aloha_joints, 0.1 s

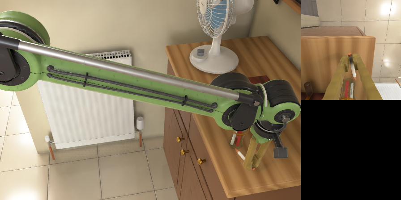R joints -36 71 107 5 89 -110, 852 619 66, -5 9 -99, -56 -83 -5, 6. Torso joints 295. Camera 917 7 784, -41 62 -66, 83 56 0
[-0.632, 1.231, 1.871, 0.090, 1.545, -1.924, 0.06, 0.295]

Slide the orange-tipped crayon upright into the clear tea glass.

[-0.678, 1.129, 1.911, -0.109, 1.463, -1.892, 0.08, 0.295]
